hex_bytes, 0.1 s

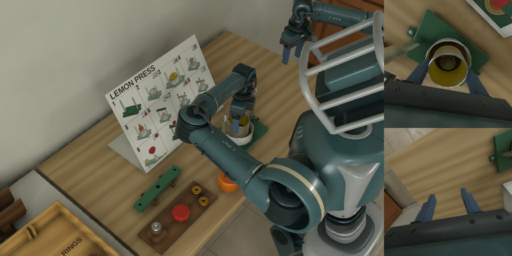R 368 989 1281, 0 100 0, -78 0 -63, 55. L 168 1091 1055, 0 100 0, 32 0 95, 76. Base. Camera 2033, 1 73 68, 100 -1 0

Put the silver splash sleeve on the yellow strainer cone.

8008008008008008007F280180180880480A7FF331800800800
